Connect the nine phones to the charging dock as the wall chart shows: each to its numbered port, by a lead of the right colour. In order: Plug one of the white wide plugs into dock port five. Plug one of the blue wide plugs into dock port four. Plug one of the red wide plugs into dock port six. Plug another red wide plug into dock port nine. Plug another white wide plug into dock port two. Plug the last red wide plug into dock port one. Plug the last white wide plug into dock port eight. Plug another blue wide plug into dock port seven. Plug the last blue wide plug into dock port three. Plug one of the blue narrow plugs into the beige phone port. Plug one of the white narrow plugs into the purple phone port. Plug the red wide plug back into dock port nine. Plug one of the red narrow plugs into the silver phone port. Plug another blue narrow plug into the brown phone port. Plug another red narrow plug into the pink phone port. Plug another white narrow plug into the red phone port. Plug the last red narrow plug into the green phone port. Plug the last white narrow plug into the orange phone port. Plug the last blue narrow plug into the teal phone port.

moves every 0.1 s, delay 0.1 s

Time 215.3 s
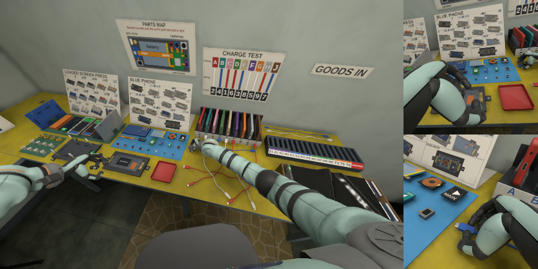C547 R489664374442582503505500600003t515527590i516549592m505536562e562609296 L421610310557582510518500402014t514479590i514442592m505464562e381593214 E492544

Rt502516491i503486490
R502497499t502517491i504484490m500500497
R502494499m500500497
R502489499t501516492i503485491
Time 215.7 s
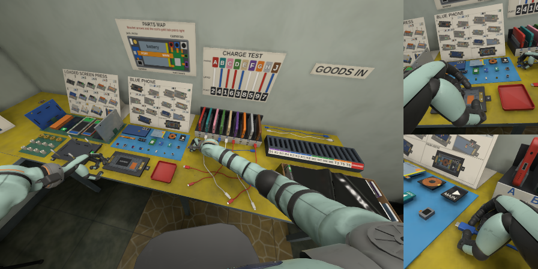C548 R489663374443582503505500600002t516528590i515549591m505537559e562609296 L421610310557582510518500402014t514479590i514442592m505464562e381593213 E492544

R504484499t500511494i502489493m500500497
R506481499t500508496i502492496
R508480499m500500497e514497503
R507485499
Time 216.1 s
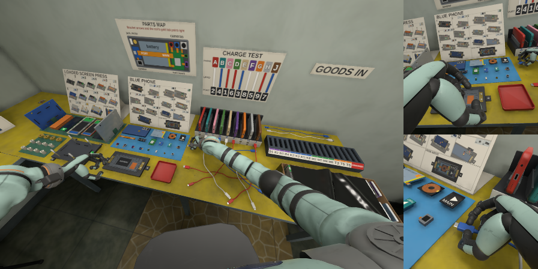C548 R491657374443582503505500600002t515528590i519548592m505537555e567609297 L421610310557582510518500402014t514479590i514442592m505464562e381593213 E492544

R504493499m500500498
hold
hold
Rt502507497i500492495m500501499
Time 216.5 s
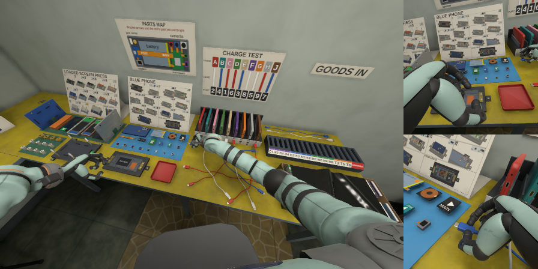C548 R492654373443582503505500600002t515528590i517549592m505537553e568608297 L421609310557582510518500402014t514479590i514442592m505464562e381593213 E492544

R501498499
hold
hold
hold
